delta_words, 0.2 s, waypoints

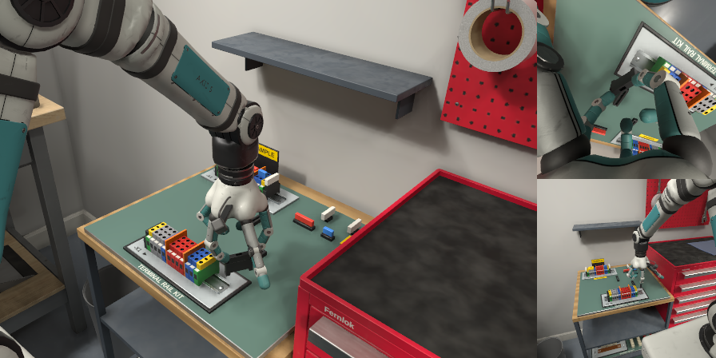R -41 559 705, 1 100 0, -40 0 91, 104, tips 0 -126 122, 25 -8 147, 16 22 108, -16 22 108, -26 -9 148. Base. Camera 650, 1 50 86, 100 -3 0

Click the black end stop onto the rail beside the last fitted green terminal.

R left 35 near 6 ccw 18 open 1t500501501i491501496m500500500r500500500l509501497
